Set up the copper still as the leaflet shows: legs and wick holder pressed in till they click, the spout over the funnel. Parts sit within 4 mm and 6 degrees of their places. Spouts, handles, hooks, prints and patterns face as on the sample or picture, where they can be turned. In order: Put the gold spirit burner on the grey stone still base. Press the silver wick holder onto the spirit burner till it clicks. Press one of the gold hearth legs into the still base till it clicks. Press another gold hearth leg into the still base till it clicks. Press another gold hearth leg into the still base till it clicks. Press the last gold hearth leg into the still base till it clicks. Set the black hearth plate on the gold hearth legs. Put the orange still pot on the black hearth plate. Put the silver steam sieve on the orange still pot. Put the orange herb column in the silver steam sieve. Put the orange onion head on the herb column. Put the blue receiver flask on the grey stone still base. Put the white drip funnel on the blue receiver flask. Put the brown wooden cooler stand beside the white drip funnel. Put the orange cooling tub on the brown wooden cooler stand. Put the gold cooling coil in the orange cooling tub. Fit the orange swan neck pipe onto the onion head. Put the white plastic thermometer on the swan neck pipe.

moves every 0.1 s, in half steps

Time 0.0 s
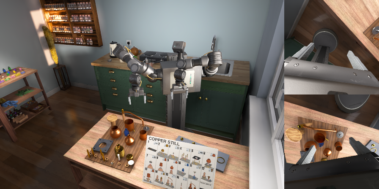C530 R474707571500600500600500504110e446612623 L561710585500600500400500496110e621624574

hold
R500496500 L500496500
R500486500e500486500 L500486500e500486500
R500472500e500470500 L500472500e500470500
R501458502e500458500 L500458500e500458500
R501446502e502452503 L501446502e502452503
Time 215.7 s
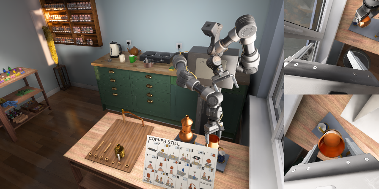C530 R598725476506599487409500458087e560639532 L631662522539580455422555529110e642561531

R486440501500502500460
R462436503499508498460
R436444505496512498460
R410454508493518498460
R397466510493520498473e402470526
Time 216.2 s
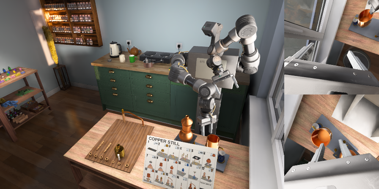C530 R583711477505598483406499467044e546629534 L631662522539580455422555529110e642561531

R390472510493522498500
R390474510493522498500
R387478510493522498500
R387488510493522498500
R384500510493522498500
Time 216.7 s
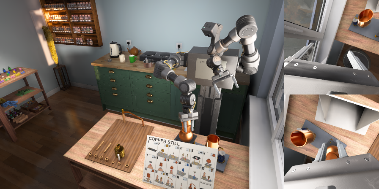C530 R555706480503597476401500486033e522625544 L631662523539580455421555529110e643561531

R384510510492522499500
R384518510493522500500
R390520510493522500500
R387520510493522500500
R387520510493522500500
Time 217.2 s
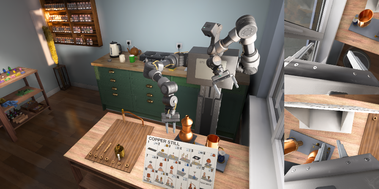C530 R527711482498595469400500505033e504629556 L631662523539580455422555529110e643561531

R384520510493522500500
R384520510491522502500
R384520510491522502500
R387520510491522502500
R387520510491522502500
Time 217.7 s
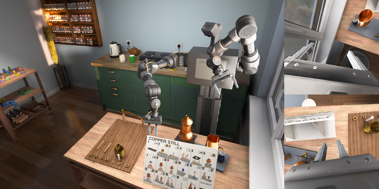C530 R497716485491593464403500524033e493635567 L631662523539580455422555529110e643561531

R387518510492522503500e476510531
R386520511492522503500
R386520511492522503500
R387522513492522503500
R386518511492522503500
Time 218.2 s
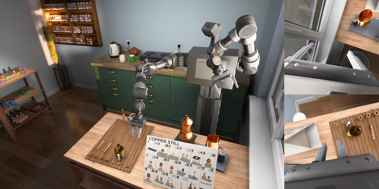C530 R468721488482590461409500542033e488639573 L631662523539580455422555529110e643561531

R387518510494522505500
R387520510492522506500
R394522510492520506500
R404526510494518505500
R432536506495514504500
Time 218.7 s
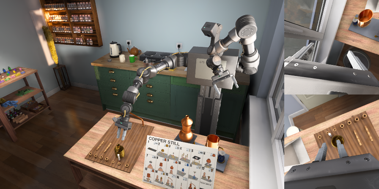C530 R442727491472587460418500557033e489646572 L631662523539580455422555529110e643561531

R455544504497510502500
R480538500
R494526499
R500512500
R500504500
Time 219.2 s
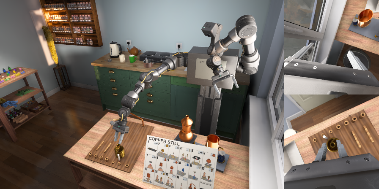C530 R438734492470587460420500559033e494654567 L631662522539580455422555529110e643561531

R500500500
hold
hold
hold
R500514500
R501530502
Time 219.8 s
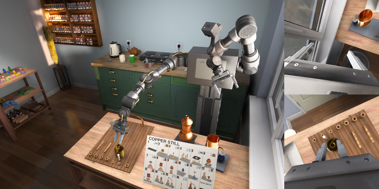C530 R438736492470586460420500560033e494655567 L631662523539580455422555529110e643561531

R501544502
R500544500
R502536499
R502524499
R500510500
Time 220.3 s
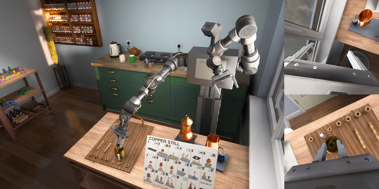C530 R438745492470587460420500559033e502664562 L631662522539580455422555529110e643561531

hold
hold
R500500500500500500467
hold
hold
hold
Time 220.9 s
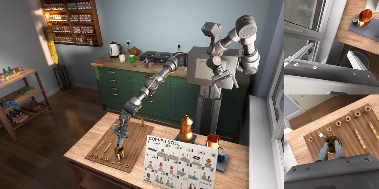C530 R438745492470587460420500560021e503665561 L631662523539580455422555529110e643561531

hold
hold
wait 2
R500486500e496490501
R503472500e472472516
R511454502500496500500e439452546
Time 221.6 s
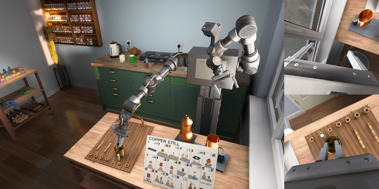C530 R438742492470587460420500560021e501663562 L631662522539580455422555529110e643561531

R525440503500490500500e424440565
R548430504500480500500
R575434506499472498500
R595436506499466498500
R602436506500462500500
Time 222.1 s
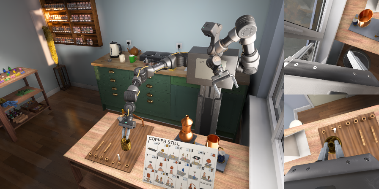C530 R454726493479586454409500541021e484649580 L631662523539580455422555529110e643561531

R604438504502462499500
R604438504502460499500
R604438504500460497500
R604438504500462497500
R604440504502462499500
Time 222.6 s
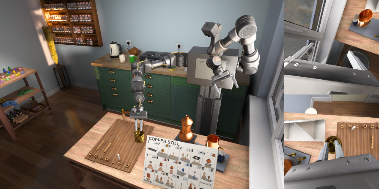C530 R480710494495587450400500509021e480639588 L631662523539580455422555529110e643561531

R604438502500460500500
R604438499499460498500
R604438499500460497500
R604440499502460499500
R604438494502460499500e516458475
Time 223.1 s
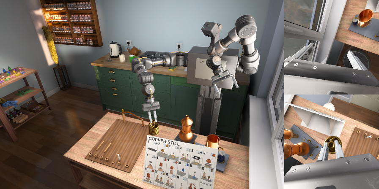C530 R505694493512586451403499475021e481631587 L631662523539580455422555529110e643561531

R604438494502462499500e521456469
R602436493502462499500e525458466
R602436493500462500500e528460464
R601438491500460500500e533458460
R602436488500460500500
